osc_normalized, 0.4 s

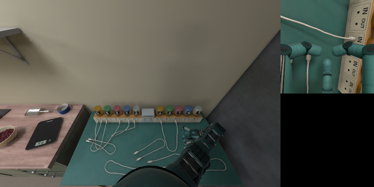R 535 -202 61, 44 48 -76, 89 -14 43, 22, tips 0 -20 136, 17 10 136, -17 10 136. Base. Head 17 43. Camera 110 24 801, 70 22 -68, 30 -96 0

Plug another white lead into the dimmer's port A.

[-0.259, -0.122, -0.022, -0.059, 0.021, 0.439, 0.70, 0.000, 0.000, 0.000, 0.000, 0.000, 0.000, 0.000, 0.000, 0.000, 0.000, 0.000, 0.000, 0.000, 0.000]
